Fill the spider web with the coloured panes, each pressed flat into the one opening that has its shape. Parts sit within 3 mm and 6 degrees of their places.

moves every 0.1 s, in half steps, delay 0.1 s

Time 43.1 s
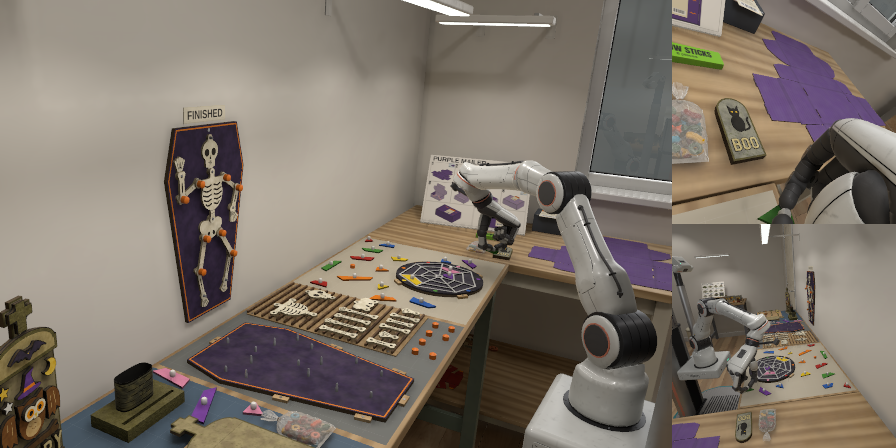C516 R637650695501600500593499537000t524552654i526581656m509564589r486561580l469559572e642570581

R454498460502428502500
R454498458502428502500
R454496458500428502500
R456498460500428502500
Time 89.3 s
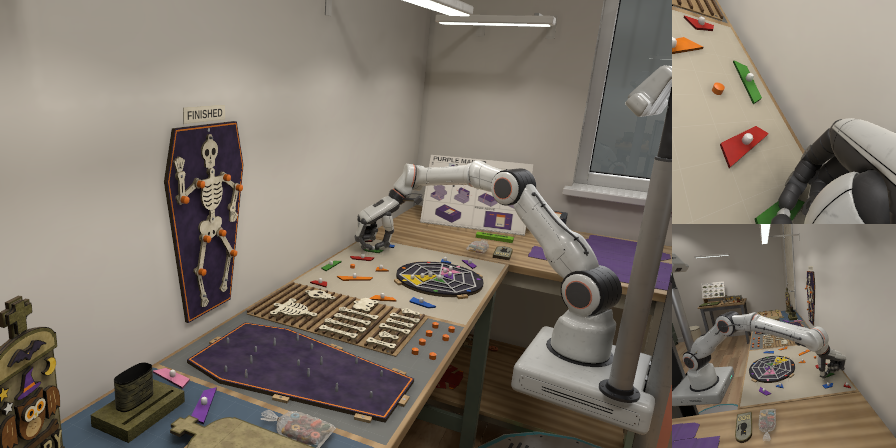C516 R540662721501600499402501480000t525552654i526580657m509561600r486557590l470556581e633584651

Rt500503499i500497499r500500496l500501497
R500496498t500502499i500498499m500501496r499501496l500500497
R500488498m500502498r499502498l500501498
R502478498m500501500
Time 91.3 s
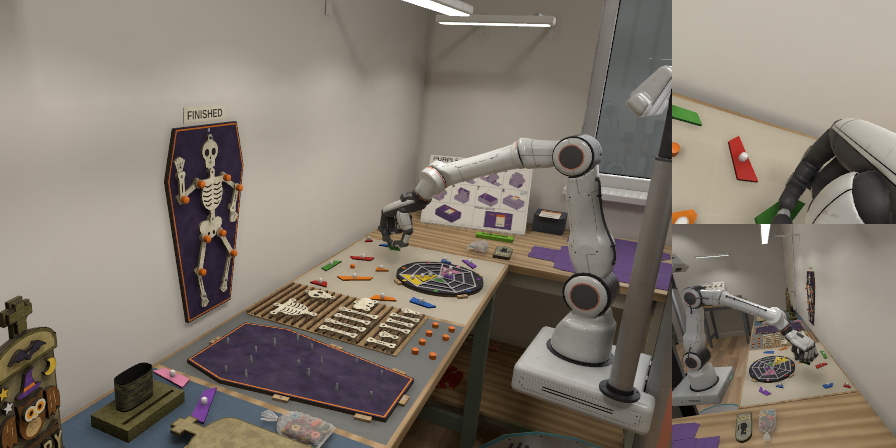C516 R555649693499600500443500582000t525552654i526580657m509564589r485560580l469559573e657553609

R524498456500552498500
R528498451500560498500
R529498447500566498500
R531500443500570496500
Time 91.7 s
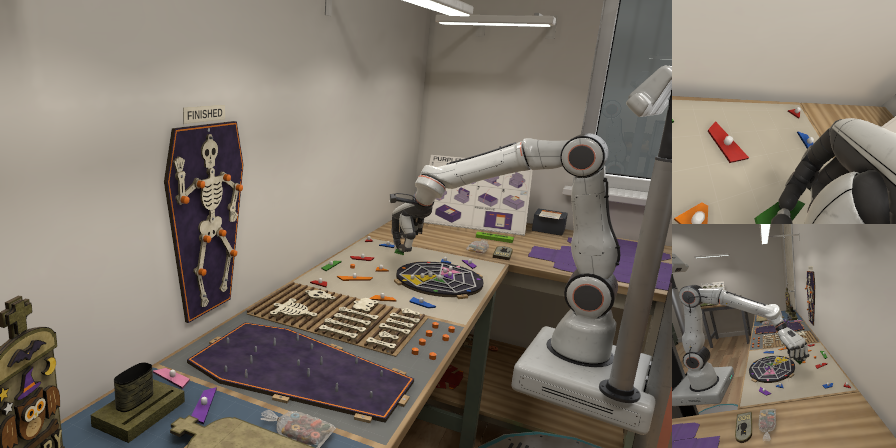C516 R561649683498600500482500598000t525552654i526580657m509564589r485560580l469559573e659552604

R533500441500572496500
R531500441500572496500
R531500443498572496500
R533502441496572496500
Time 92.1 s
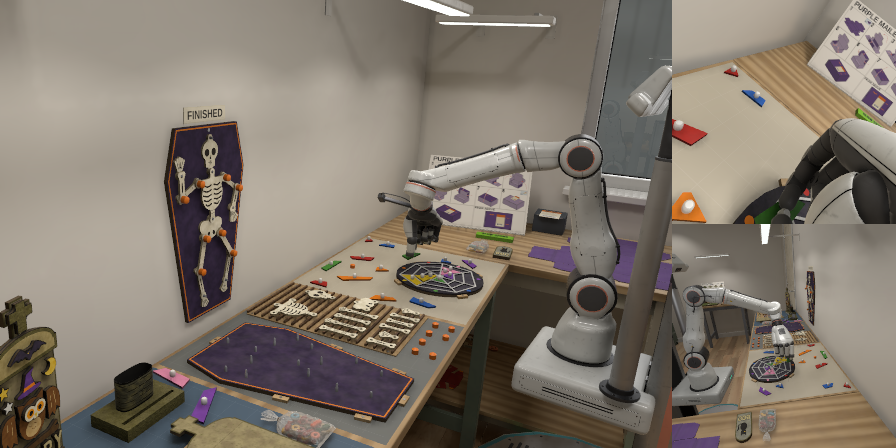C516 R568649671498600502535499594000t525552654i526580657m509564589r485560580l469559573e655552602

R533502441496572496500
R533500441498572496500
R533502439498572496500
R531504441496572498500
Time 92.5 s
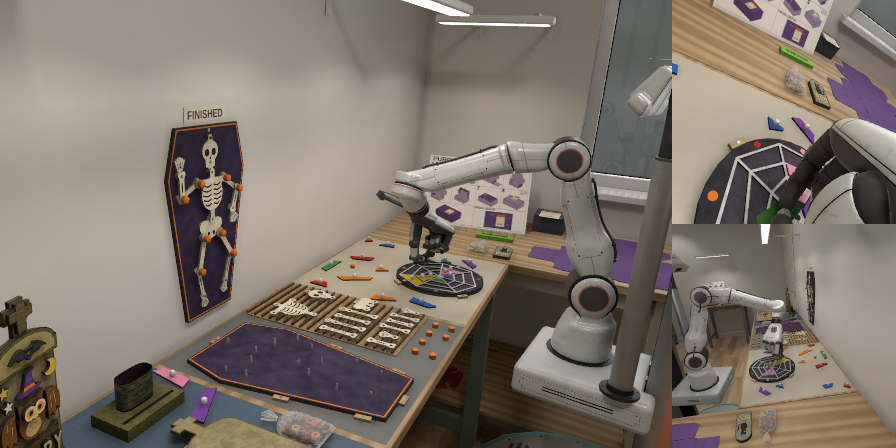C516 R575648658499600503578499562000t525552654i526580657m509564589r485560580l469559573e649554603

R531510441496572498500
R531518445496566498500
R528524453496558498500
R519518468496540498500
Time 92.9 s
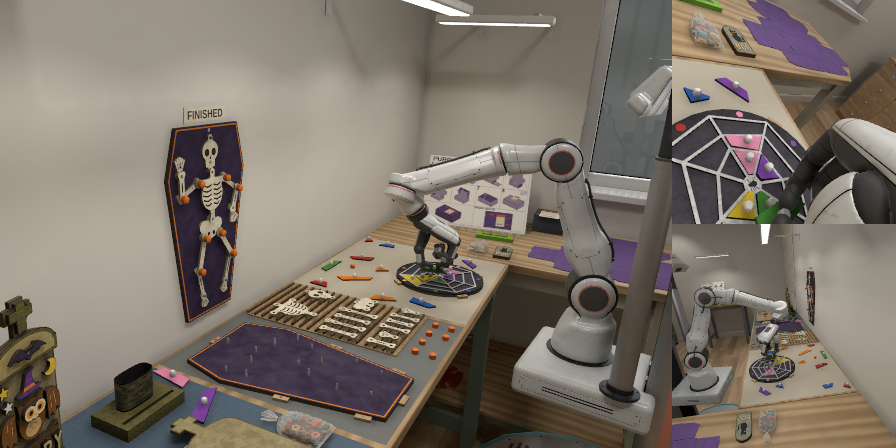C516 R582651646500600503599500516000t525552654i526580657m509564589r485560580l469559573e645556604

R510510481496524498500
R505504492
Rt500503499i501497498r500501500
Rt500502500m500499503r500500502l501499502
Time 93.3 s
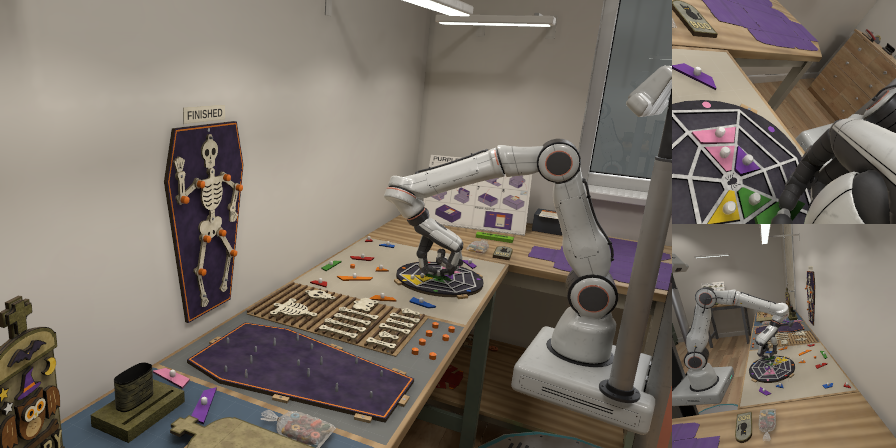C516 R584654643501600502600499501000t525552654i526580657m509564589r485560580l469559573e643556605

Rm500499504r500499504l501499503
Rt500502499i500498499m500499505r500499504l501498504
Rm500499504r500499503
R502500502
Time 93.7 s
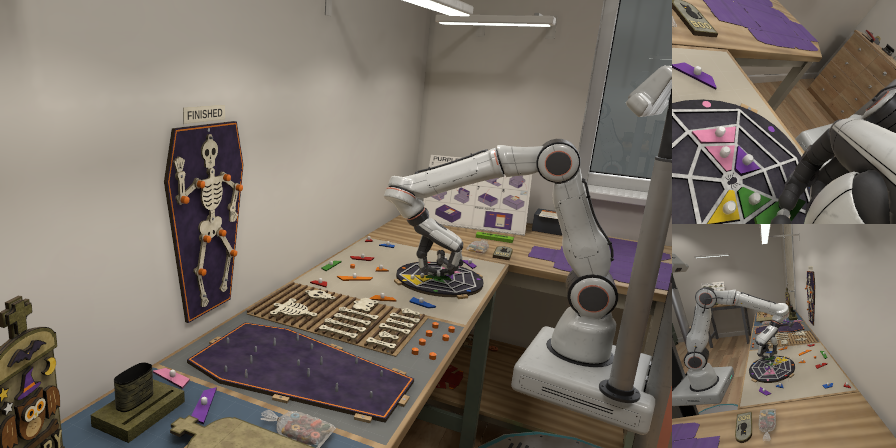C516 R584654643501600501600499501000t525551655i526580657m509563594r486559584l469558576e643556605

hold
hold
hold
R502506500500498504500
R502514500501496506500
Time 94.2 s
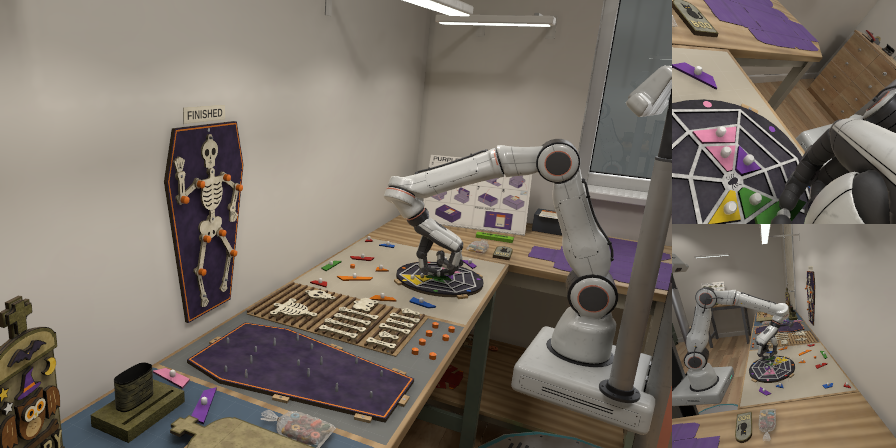C516 R584654643501600501600499501000t525551655i526580657m509562595r486559585l469557577e643556605

R504516500
R502516500
R502514500
R502512500500500502500
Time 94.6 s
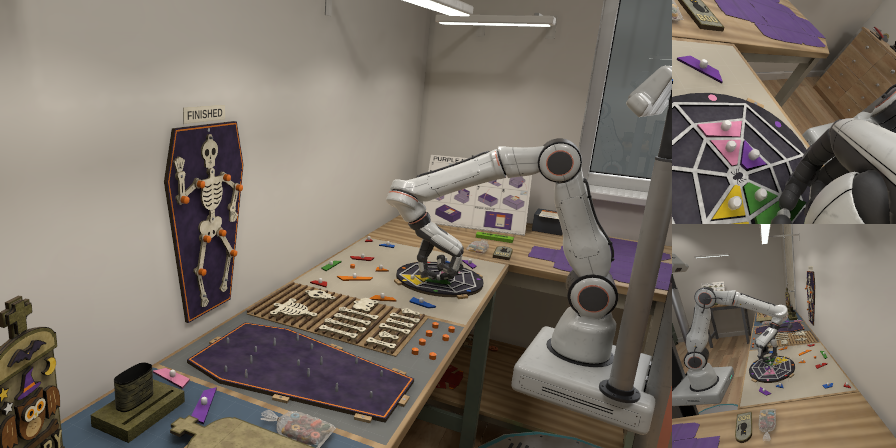C516 R584657643498600501600502503000t525551655i526580657m509562595r486559585l469557577e644556605

R502512500
R502512500
R502508500
R502504500
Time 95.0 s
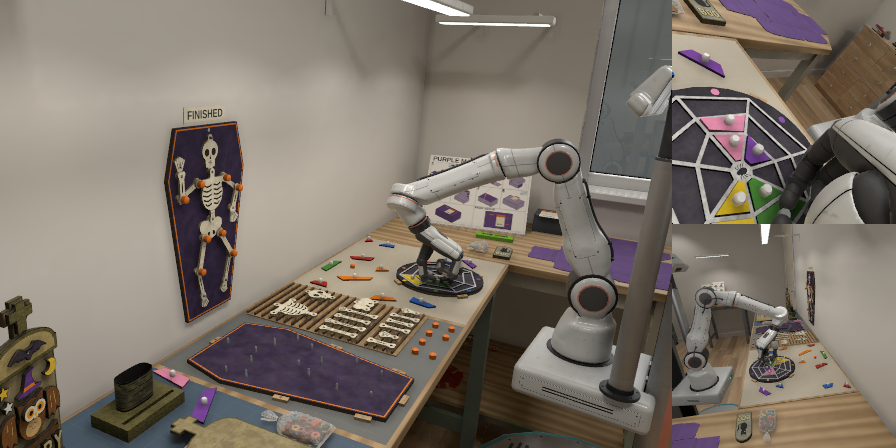C516 R584660643498600502600502503000t525552654i526580656m509562595r486559585l469557577e643556605

Rt500503499i501497500
Rt500504499m500501499r500501499l501501499
Rt500503499
R500500502t500501500i500499500m500500499r500500499l500500499
R500498502t500499500i499501500m500499501r500499501l500499501
Rt500498500i499502499
Rt500498500
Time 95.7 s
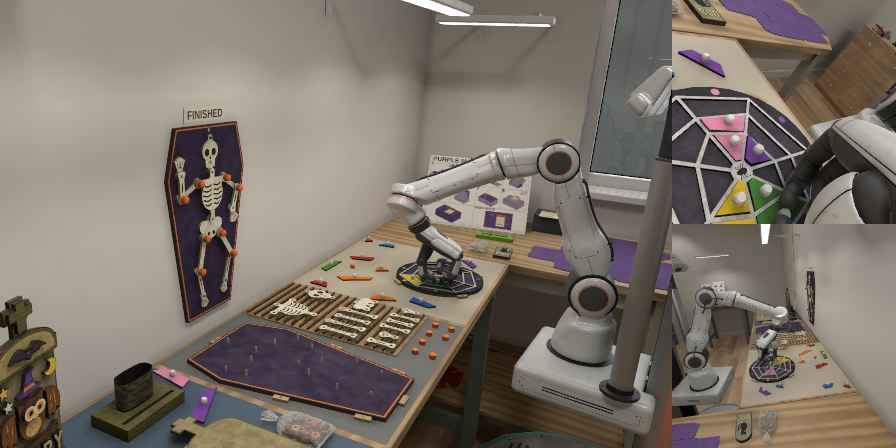C516 R584660643498600502600502503000t525551655i526581656m509562595r486559584l469557577e643556605

Rt500497500i500502500
Rt500496500i499504500
Rt500497500m500500502r500500501l500500501
Ri499504500
R502498500i500501500m500500501
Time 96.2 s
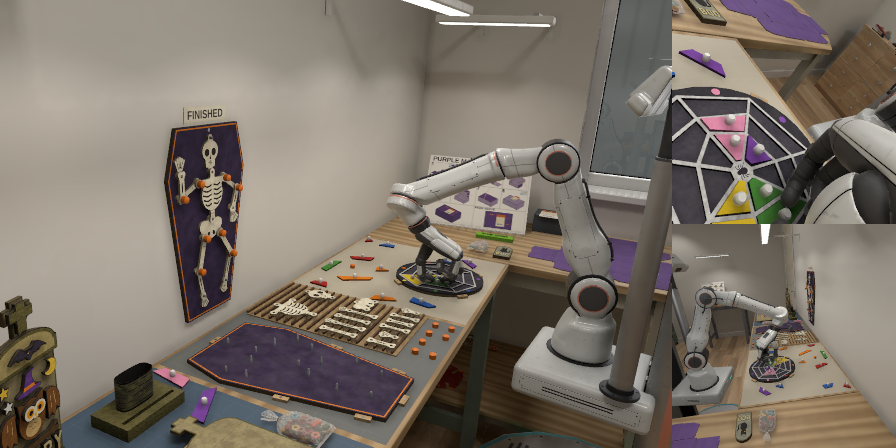C516 R584660643498600501600502503006t525547654i525585656m509562596r486558585l469557577e643556605

R502492500
R502484500m500500501r500500501l501500501
R502472500i500501500m500500503r500500503l501500502
R504466502500502500500i500501501
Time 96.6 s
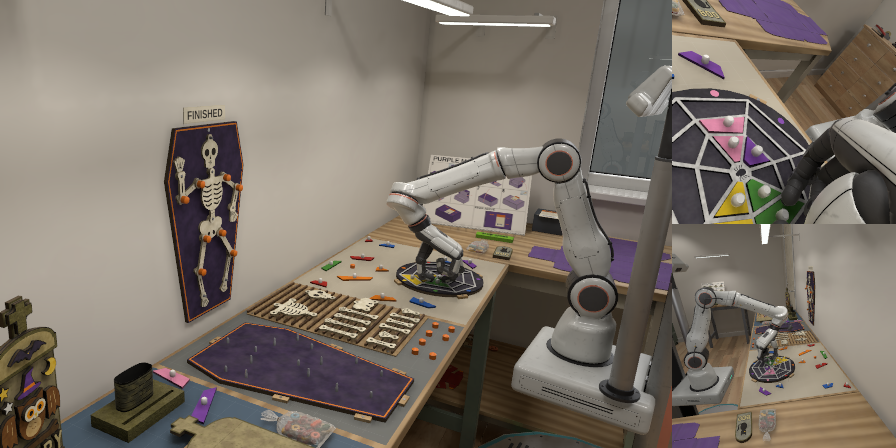C516 R584658643498600501600502503007t525546654i525586656m509562597r486558586l469557578e644556605

R513468509500510498500m500500503r500500503l500500502
R522478520500518498500m500500503r500500503l500500502
R537488537498532498500m500500503r500500503l500500502
R548496548498542496500m499500503r500500503l501500502
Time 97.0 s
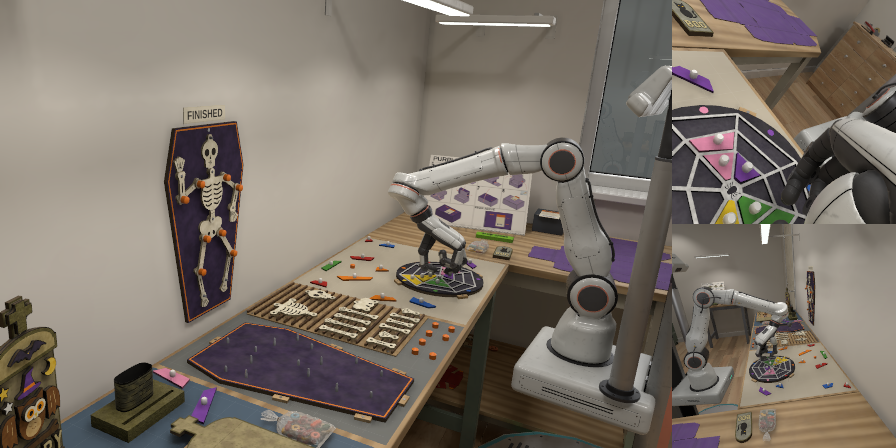C516 R586652645498600502600502496007t525546654i525588657m509562601r486558590l469557581e646555605

R542500542498536496500m499500503r500499502l501500502
R526500526500524498500l501499502
R513498513502512498500r500499501
hold
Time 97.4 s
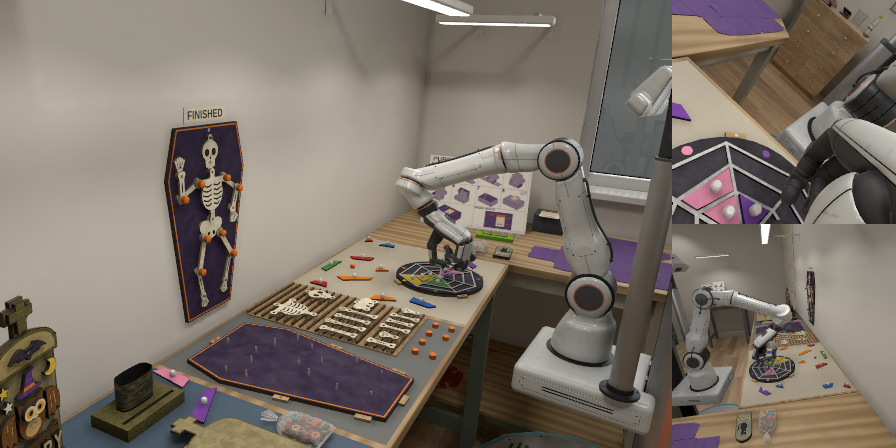C516 R594652654500600500596500471007t525546654i525588657m508561605r486558593l470556584e647556610

R502500500
hold
R502500500
R503506506
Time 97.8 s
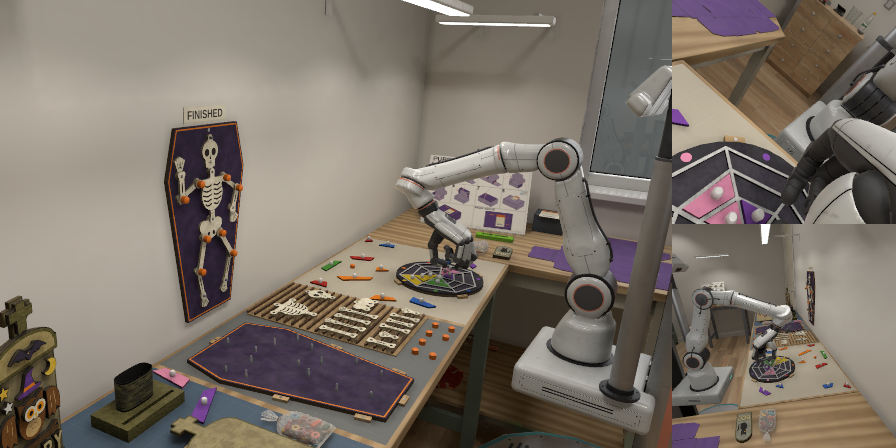C516 R595652654501600501595499469007t525546654i525588657m508561605r486557594l470556584e647556610

R505516512
R508520517
R508522519t500502500i500498500
R507520511t500502499i500497499m500501500r500500499
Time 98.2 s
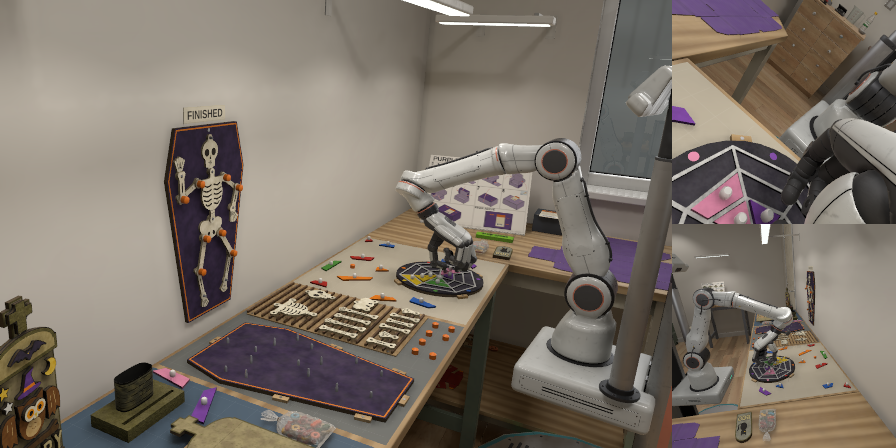C516 R595655656501600501595499470007t525546654i525588657m508561605r486557594l470556584e645557612

R505518506t500502500i500497500m500500501r499500500
R502512502i500498499
R502508500t500503499i500497498m500500497r500500497l500500498
Rt500499500i500499499m500501500r500500501l500500501
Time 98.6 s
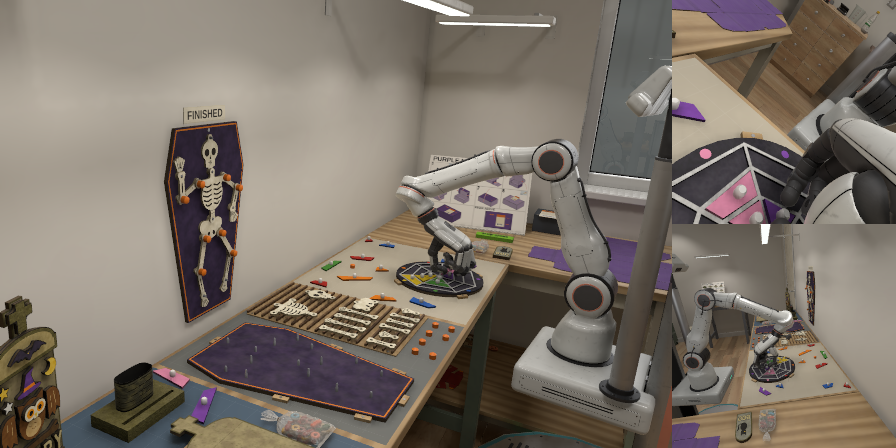C516 R596659658501600501595499470004t525548654i525586657m509561605r486557593l470556584e644557613

Rt500501500i500498500m500501499r500500499l501500500
R502500500t500502499i500497499m500500496r500501496l501501497
Rt500501500i500497500r500500496
Rt500502499i500497499m500500495r500500496l501501496
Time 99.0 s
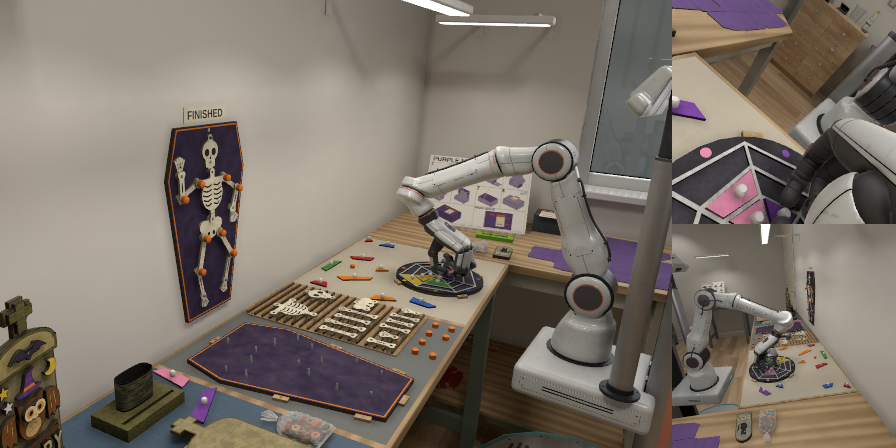C516 R596659658501600501595499470002t525550653i526584656m509562602r486557592l470556583e644557613

Rt500502500i500497500m500500496r500500496l501501497
Rt500503500m500500496l501501497
Rm500500496r500501496l500501497
Rt500503500i500497499m500500496r500501496l500500497
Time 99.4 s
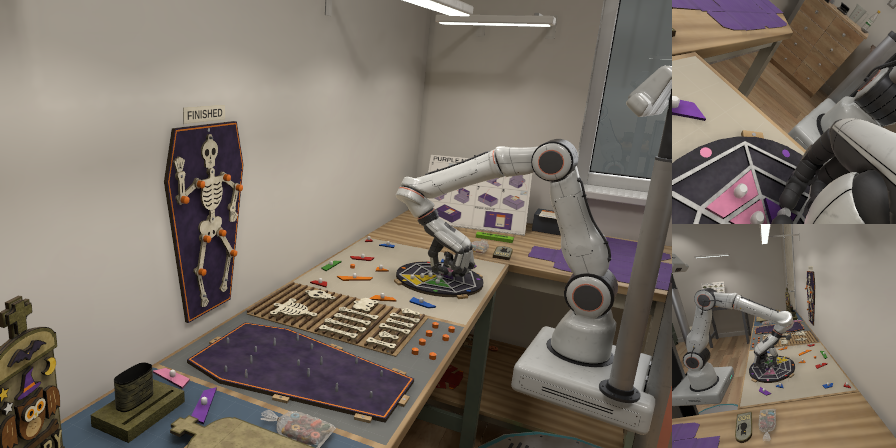C516 R596660658501600501595499470000t525551653i526581656m509562596r486557586l470558578e644557613

Rt500503499m500500496r500501496l500501497
Rm500501496r500501496l500501497
Ri501496499l500501497
Rt501503499m500502498r499502498
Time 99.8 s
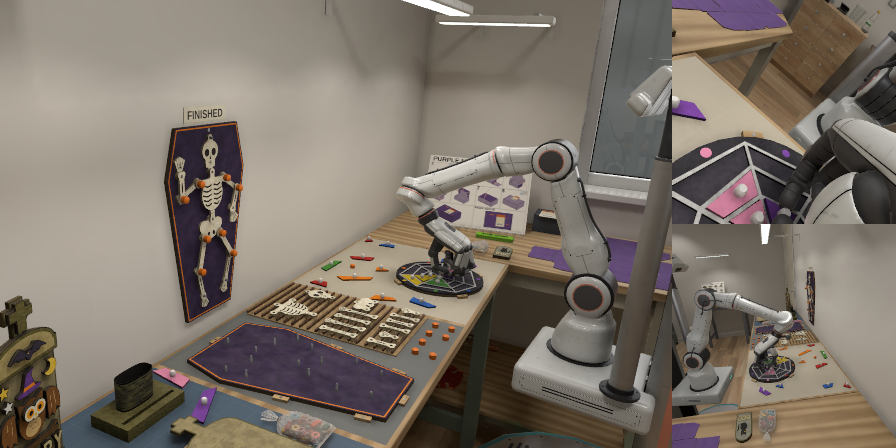C516 R596659658501600501595499470000t524552654i526581656m509562591r486558582l469559574e644557613

R502498500498496500500
R502496498498494500500
R500498498500496500500
Rt500504499r500501499
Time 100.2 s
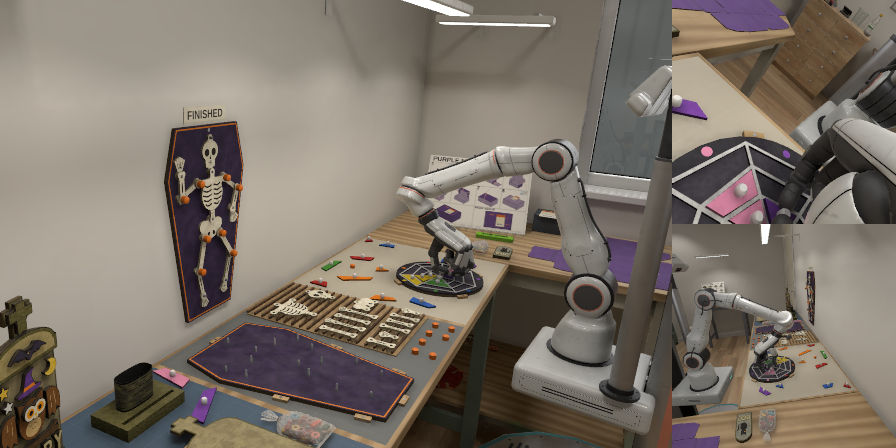C516 R596659658501600500596499472000t525551654i526580656m509564589r486560580l469559572e644557613

R502500498
R502504498
R502510500
R502514500
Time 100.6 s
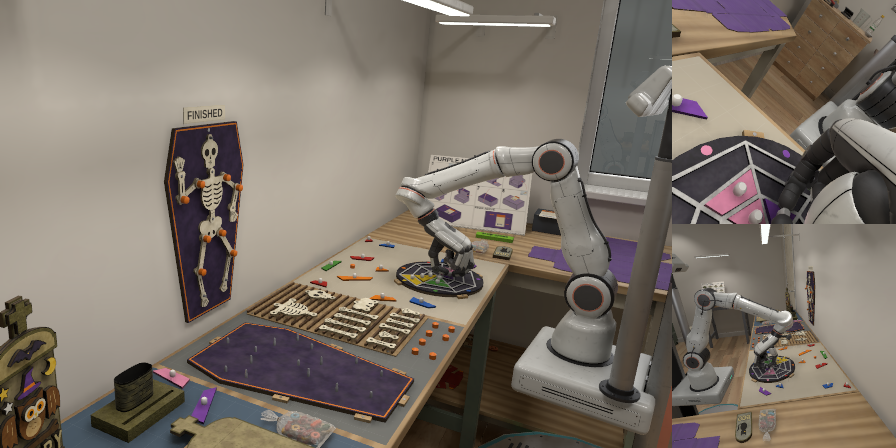C516 R596660658501600501596499472000t525552654i526580656m509564589r486561579l469559572e644557612

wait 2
R502508500
hold
Rt500503499i500498500
R502504500t500501500i500499500
R502500500t500499500i500501500
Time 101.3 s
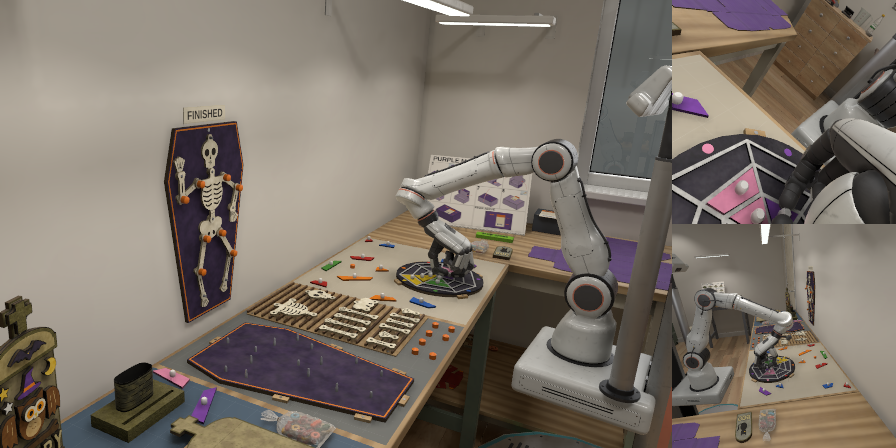C516 R596660658501600501596499472000t525551654i526580655m509564589r486561579l469559572e644557613

R502498500t500499500
Rt500498500i500502500
Rt500497500i500503500
Rt500496500i499504500
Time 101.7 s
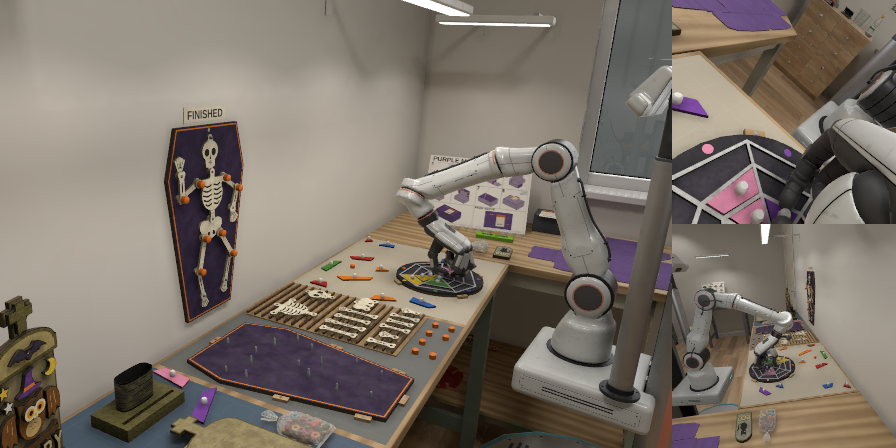C516 R596660658501600500596499472002t524549654i526581655m509564589r486561579l469559572e644557613

Rt500496500
Ri500501500
hold
R500492500
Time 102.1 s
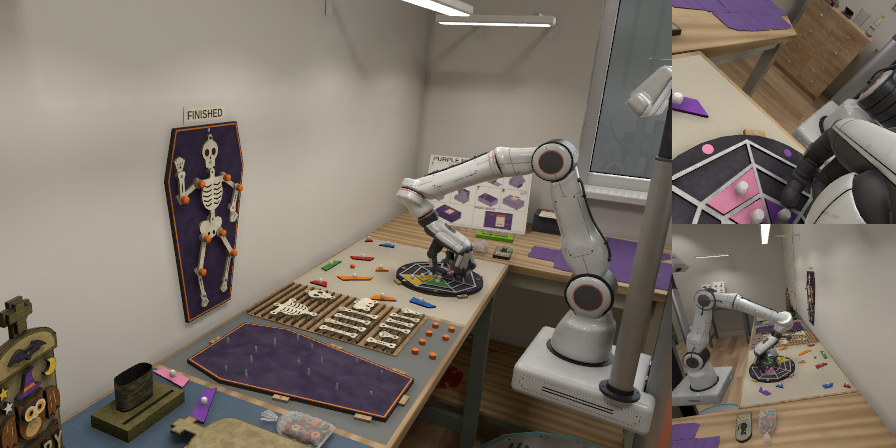C516 R596660658501600500596499472007t524546653i526585655m509564589r486561579l469559572e644557613

R500484500
R502474500t500501501i499502501m500499506r500500504l500498504
R502468500500498500500m500499508r501498505
R500468500500488500500i499502501m500499508r501497510l500498508
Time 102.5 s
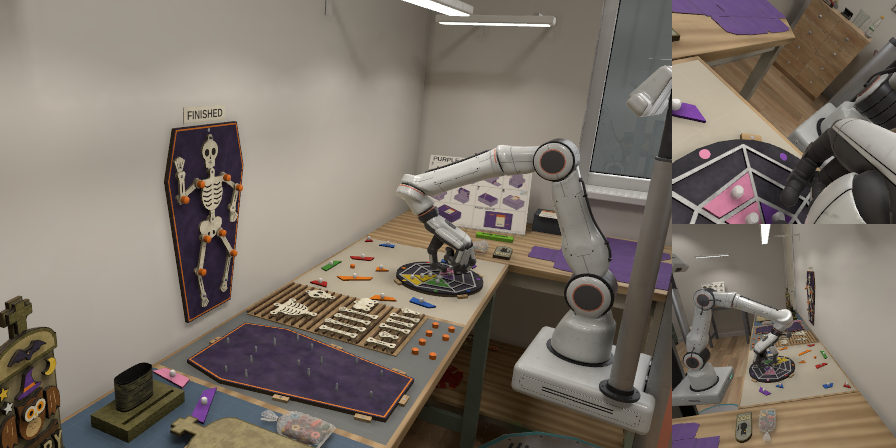C516 R596656658501600500596499473007t524546654i526586656m509563592r486560582l469558574e645557612

R496478498500478500500m500500508l501498506
R492488497500462500500i500501500m500500503r499500505l501500505
R490496495500448500500m500500503r499500503l501500502
R488498495502440500500m500500503r499500503l501500502
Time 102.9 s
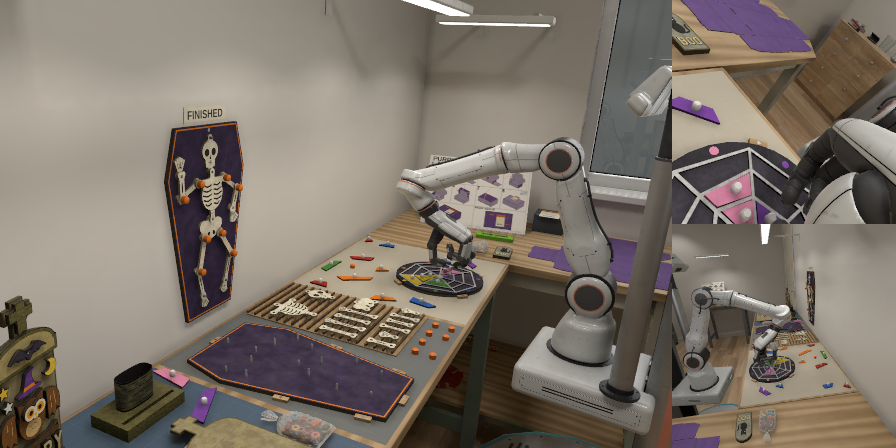C516 R594652658501600500600499495007t525546654i525588656m509563600r486558590l469556581e647556609

R488498497502436500500l500500502
R488498495500434500500m500500503r500500502l500500502
R488500495500434500500m500500502l500499502
R486498495502436500500m500500502l501499501
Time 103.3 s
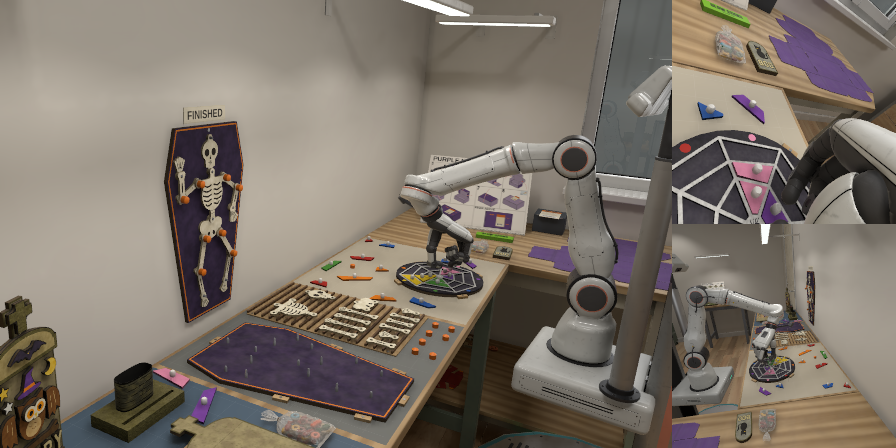C516 R591652656501600500591499542007t525546654i525588656m509562604r486558593l469556584e652553603

R486498495500436502500
R488498495500436502500
R488498497500438502500
R488498497500440502500
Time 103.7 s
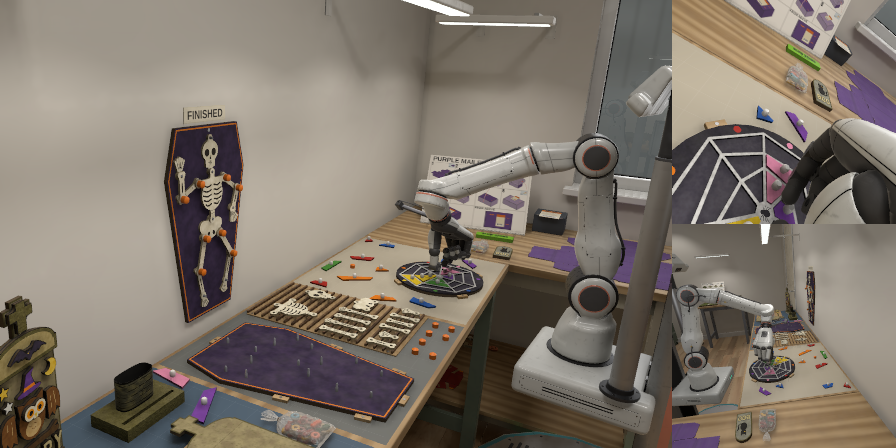C516 R588653655501600500560499580007t525546654i525588656m509562605r486558594l470555585e662551598

R490498497500444502500
R494498497502460502500
R496498498502478502500
R498498500500488502500
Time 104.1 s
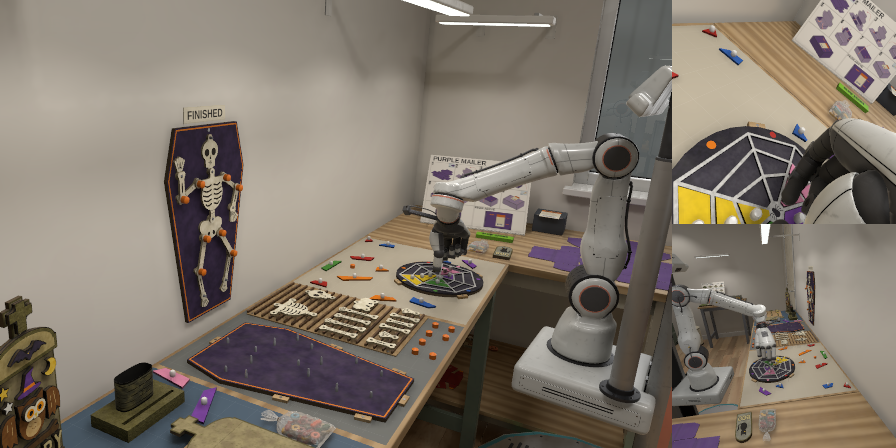C516 R586653655501600500528499596007t525546654i525588656m509562605r486558594l470555585e672550595

hold
hold
R502500500
R500502500
R494508503
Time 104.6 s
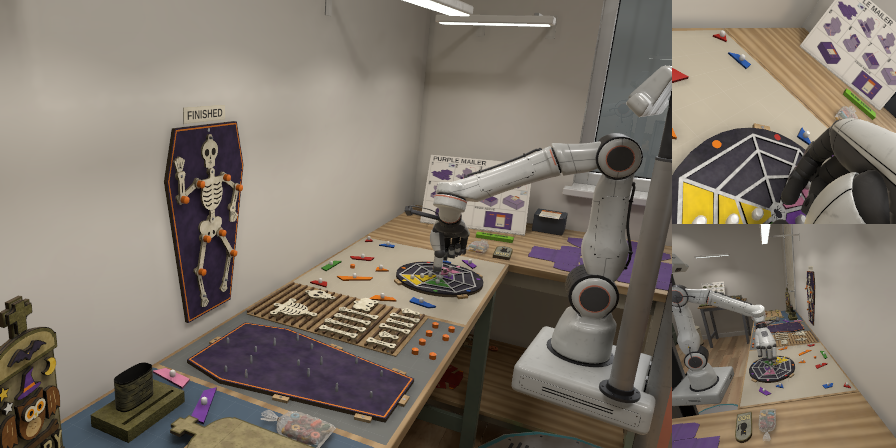C516 R585652655500600500525500597007t525546654i525588656m509562605r486558594l470555585e674550595

R488514503
R482520506
R480522506500502502500t500502500i500498500
R486520505i500498499
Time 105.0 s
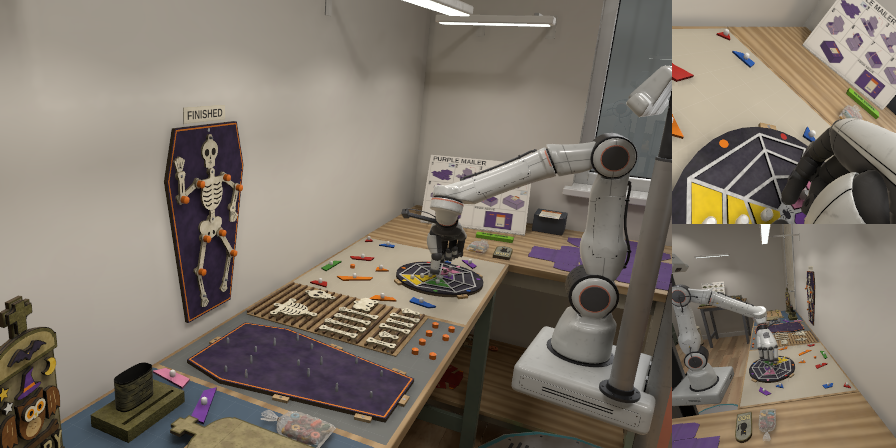C516 R583655655500600500525500597007t525546654i525588656m509562605r486558594l470555585e671550596

R494518503i500498500
R500514500
R502508500t500502499i500497499m500500497r500500497l500501498
Rt500499500i500499500m500500501r500499500l501500500
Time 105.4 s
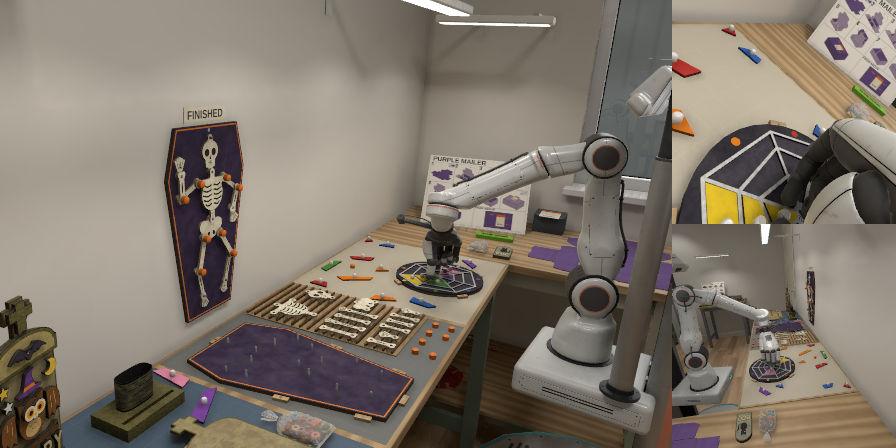C516 R581660656500600500526500597005t525548654i525586656m509562605r486558594l470555585e667550597

Rt500501499i500498499m500500499r500500499l500500499
Rt500502499i500498499m500500496r500501497l500501497
Rt500503499i500497499m500500495r500500496l501500496
Ri500497499m500500495r500500496l501501496
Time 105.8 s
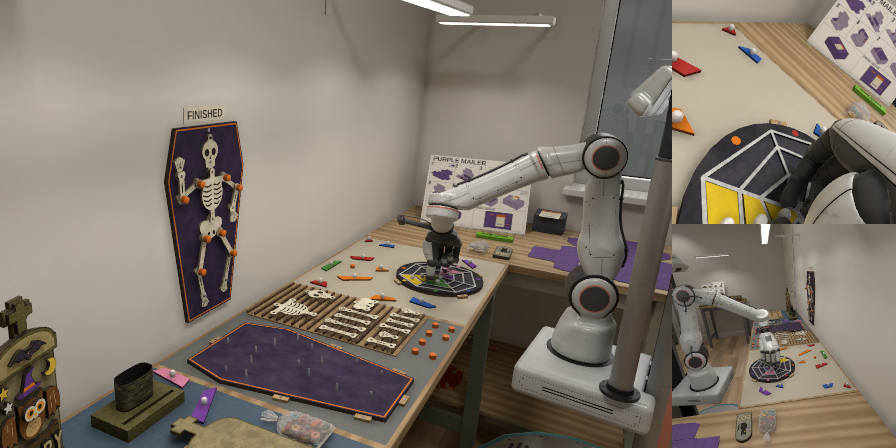C516 R581660656500600500526500597002t525549653i525584656m509562603r486557592l470556583e667550597

Rt500503500i500498500m500500496r500500496l501501497
Ri500498500m500500496r500501496l501501497
Rm500500496r500501496l500501497
Rt500503499i500498499m500500496r500501496l500501497
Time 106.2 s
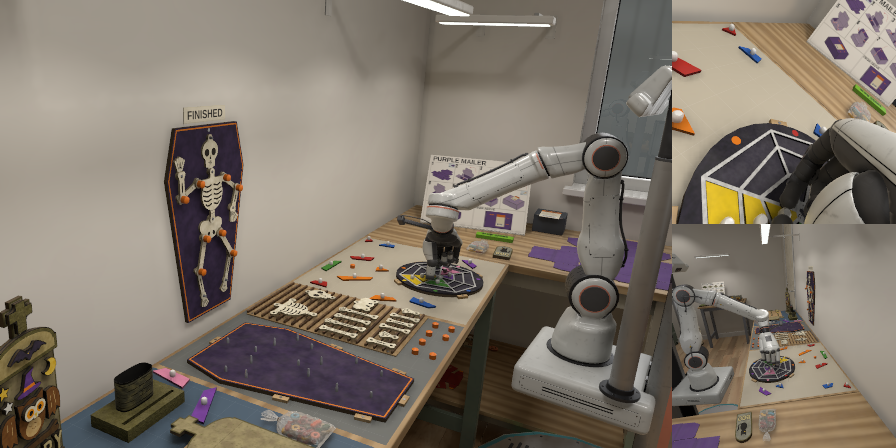C516 R581660656500600500526500597000t525551654i526582655m509562597r486558586l470557578e667550597

Ri500497499m500500496r499501496l500501497
Rt500503499m500500496r499501496l500501497
Rm500501497r499501497
Rt500504499m500502498r500502498l500501498
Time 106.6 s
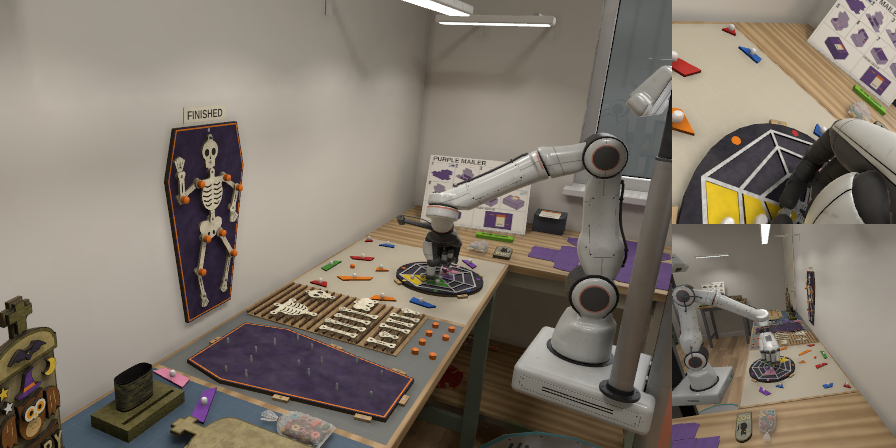C516 R581660656500600500526500597000t525552654i526581655m509562592r486559581l469558574e667550597

hold
R502498500500498500500m500501499r500502499
R502498500500496500500
hold
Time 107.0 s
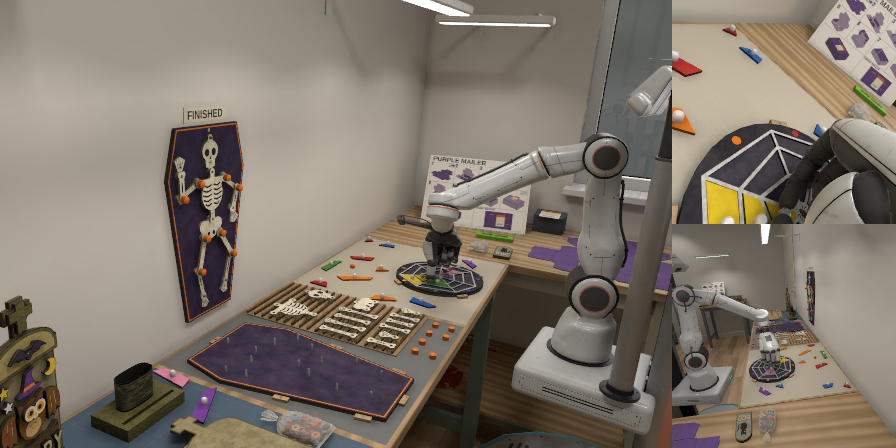C516 R581660656500600500525500597000t525552654i526581656m509564589r486561579l469560572e667550597

hold
R500500500
R500504500
R500508502
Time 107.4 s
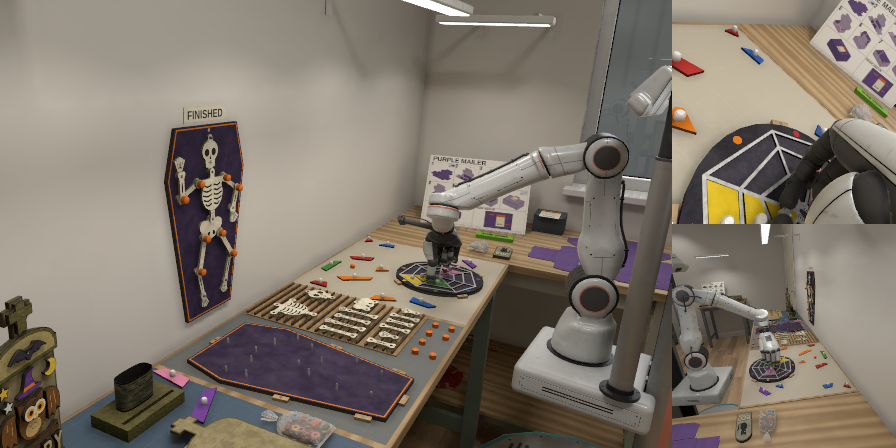C516 R581660656500600500524500597000t524552654i526581656m509564589r486561579l469560572e667550597

R502512502
R504512500
hold
hold
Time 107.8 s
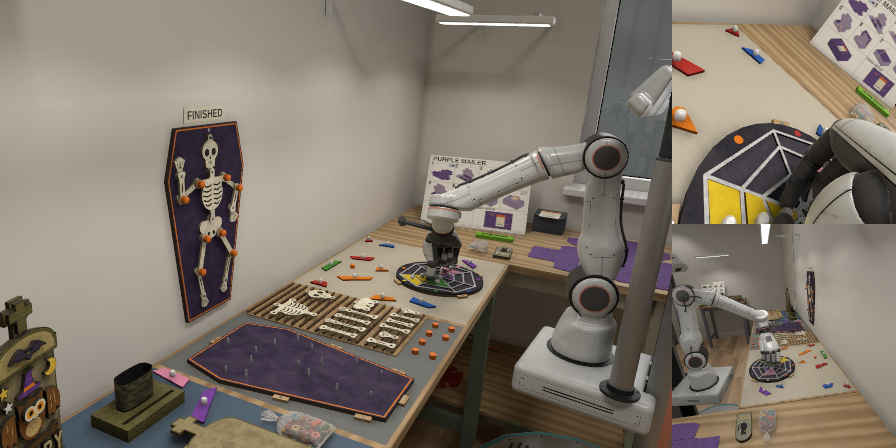C516 R580661656499600500524500597000t524553653i526581655m509564589r486561579l469560572e667550597

R502504500t500501500i500498500
R502500500t500500501i500499500
R502500500t500499500i500501500
Rt500498500i500502500
Rt500498500i500502500
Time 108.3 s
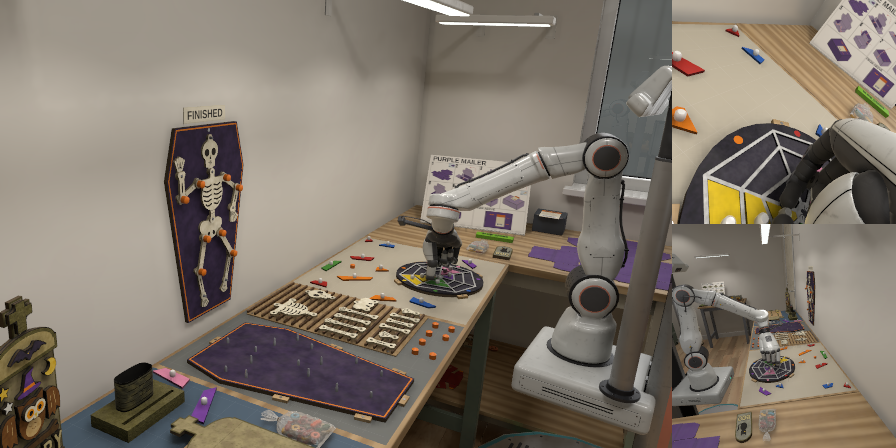C516 R580660656500600500524500597000t524552653i526582655m509564589r486561579l469560572e667550597

Rt500497500i500503500
Rt500497500
hold
R502498500
R502494500
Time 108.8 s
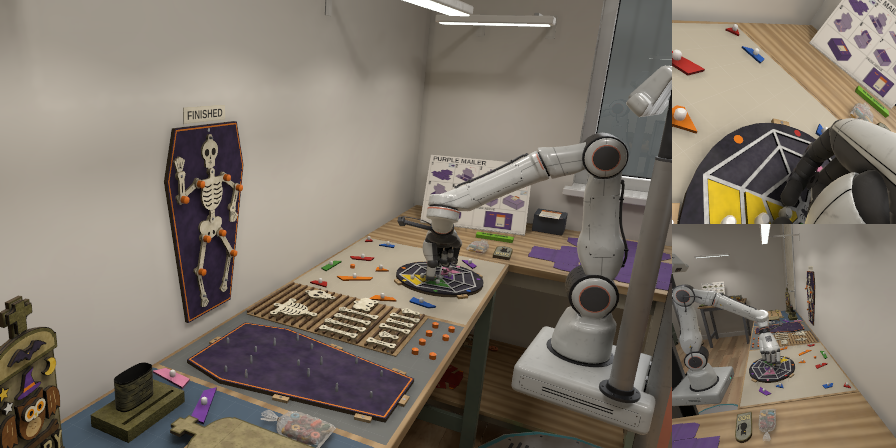C516 R581661656500600500524500597005t524549653i526585655m509564589r486561579l469560572e667550597

R502488500m500499502r500499501l500499501
R500478500t500499501i499501501m500499507r500498506l501498505
R498474500t500503501i499499501m499498516r500496514l501496512
R490478495t500505501i500497501l501497511
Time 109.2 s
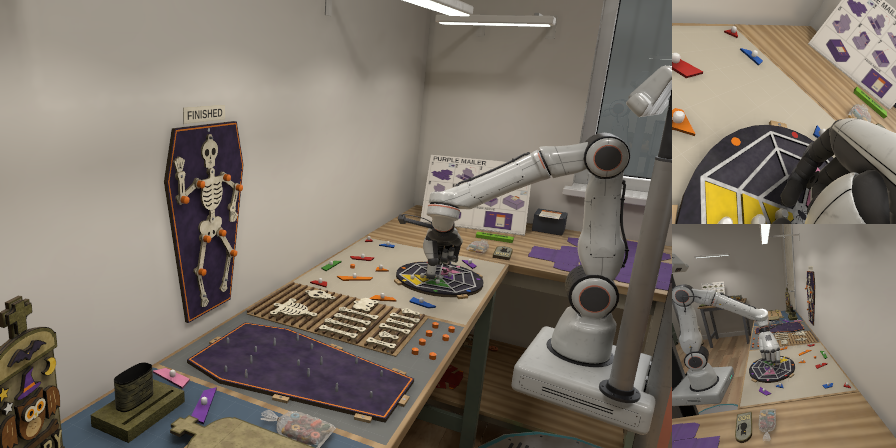C516 R581658656500600500524500597005t524548653i526585655m509563592r486560581l469558574e668550596

R477488488i500496501r500499508
R471496485t500503500i500495500
R473500484t500503500i500495500
R485500489i501494499
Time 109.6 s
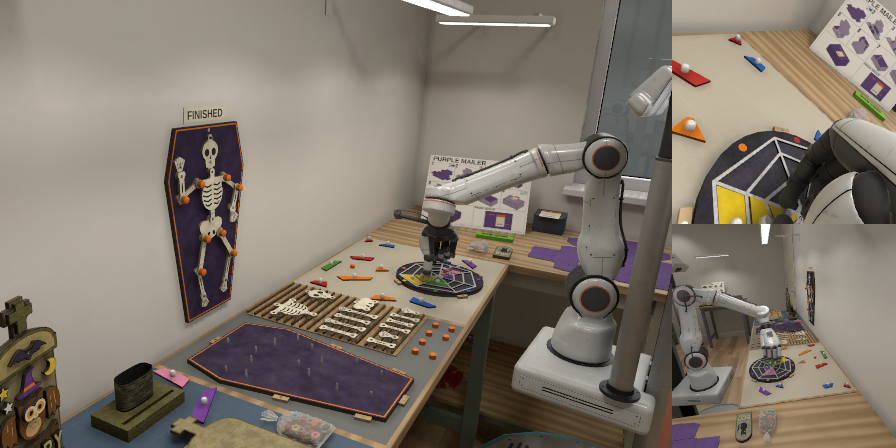C516 R576655654500600500524500597000t524552654i525583657m509562605r486557594l469555585e666550597

R496500498t501503501i501495500
R502504502t500503500i501495500
R502508502t500504500i501496500
R502510500t500500499i500499499
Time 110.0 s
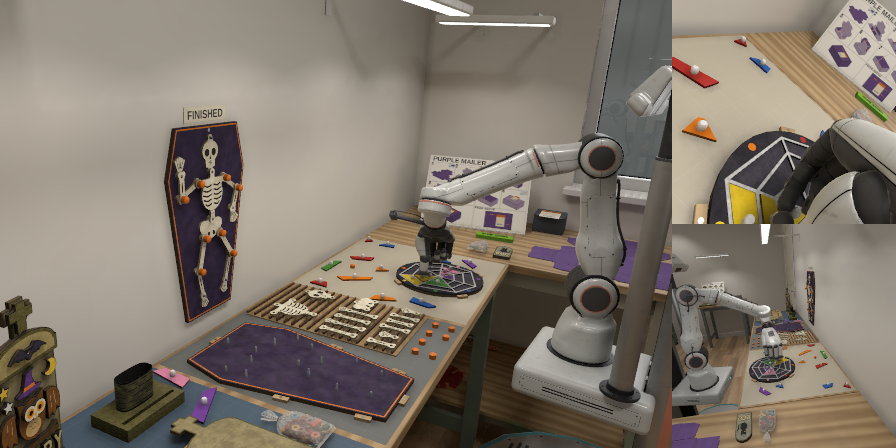C516 R574656652500600500524500597000t524556655i527577657m509562605r486557594l469555585e664551597

R502512500t500502498i500497498m500500499r500500498l501500499
R502512500t501502499i500498499m500500496r500500496l501501497
R502510500t500504499i500496499m500500495r500500496l501501496
R502510500t501504499m500500495r500500496l501501496
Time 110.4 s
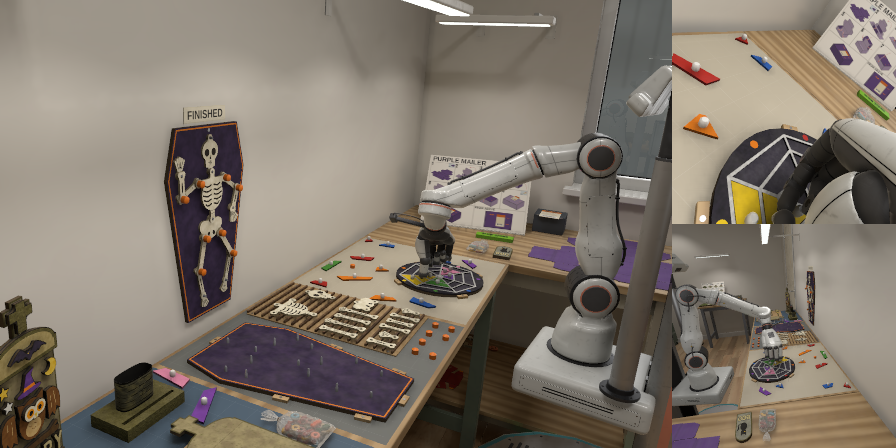C516 R574657652500600500524500597000t524557653i527575655m509562604r486557592l470556583e663551597

Rm500500496r500500496l501501496
R502510500m500500496r500500496
Rm500500496r500501496l500501497
Rm500500496r500501496l500501497
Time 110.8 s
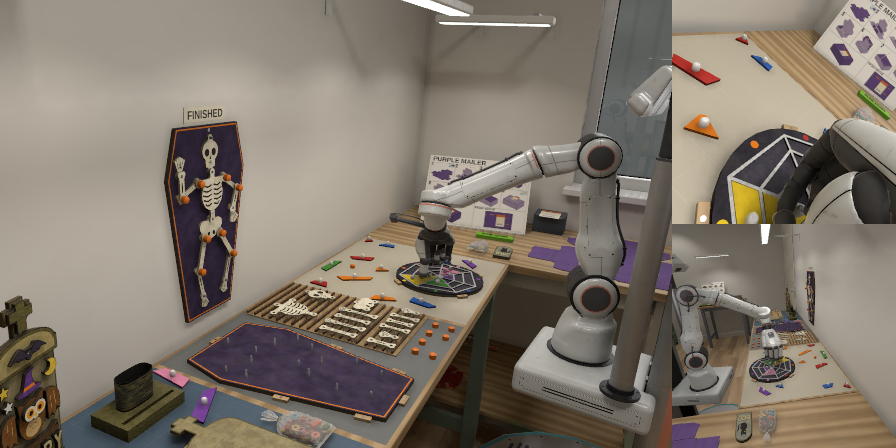C516 R574658652499600500524500597000t524557653i527574655m509562598r486557587l470557578e663551597

Rm500500496r500501496l500501497
R502508500m500500496r499501496l500501497
R502498500m500501496l500501497
R506488499r499502498
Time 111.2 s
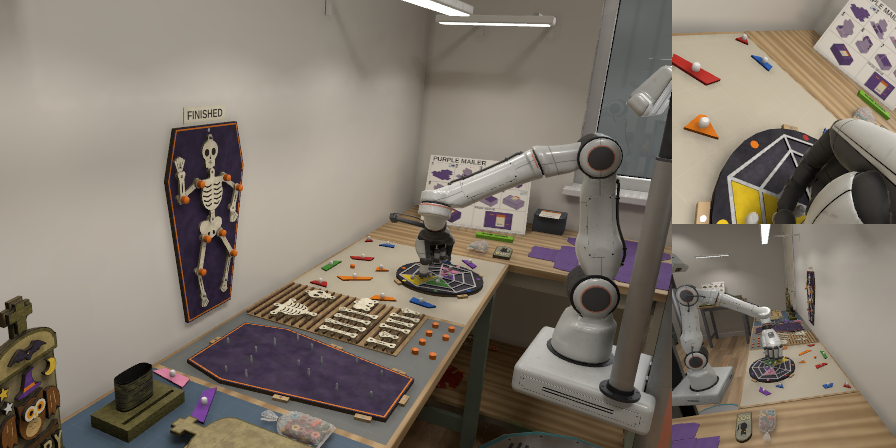C516 R574657652499600500524500597000t524557653i527574655m509562592r486558582l470558574e663551597

R526484496m500502498l500501499
R548486494r500502499
R560494493r500502499
R556502493
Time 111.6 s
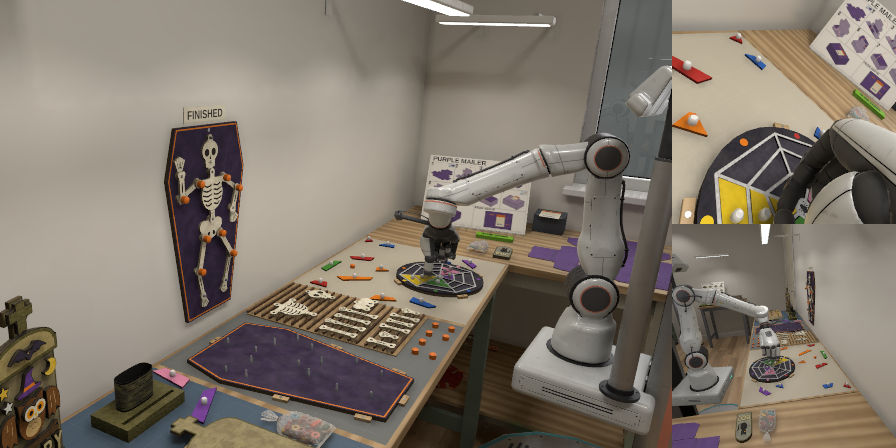C516 R579655652500600500524500597000t524557654i527574656m509564589r486560580l469560572e669550596

R534510497
R514512499
R502514500t500502499i500498499
R500512500t500501500i500499500m500499503r500499502l501499502
